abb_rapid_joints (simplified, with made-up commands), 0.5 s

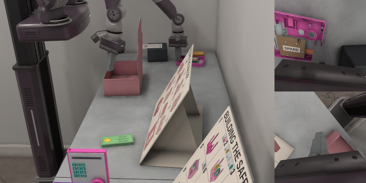R joints 21 20 40 112 -12 20 -63, 283 -289 172, -20 0 -98, -79 59 16, 0. L joints 3 92 -5 52 0 41 74, 588 217 20, 1 0 -100, -97 23 -1, 1. Torso joints 809. Base. Camera 490 -1598 666, -7 91 -42, 100 5 -5
T_ROB_R: MoveAbsJ [20.6,19.6,39.6,111.7,-11.6,20.2,-63.5], v10, fine, tool0;
T_ROB_R: g_MoveTo 0.0;
T_ROB_L: MoveAbsJ [3.1,91.6,-5.3,51.9,-0.2,41.2,73.6], v10, fine, tool0;
T_ROB_L: g_MoveTo 1.2;
Set_torso [809.5];
Set_base [0.0,0.0,0.0];

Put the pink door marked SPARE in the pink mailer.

T_ROB_R: MoveAbsJ [20.6,19.5,39.7,111.8,-11.6,20.2,-63.5], v10, fine, tool0;
T_ROB_R: g_MoveTo 0.5;
T_ROB_L: MoveAbsJ [3.1,78.8,-3.7,63.0,-0.2,41.2,73.6], v150, fine, tool0;
T_ROB_L: g_MoveTo 0.4;
Set_base [0.1,0.1,0.0];
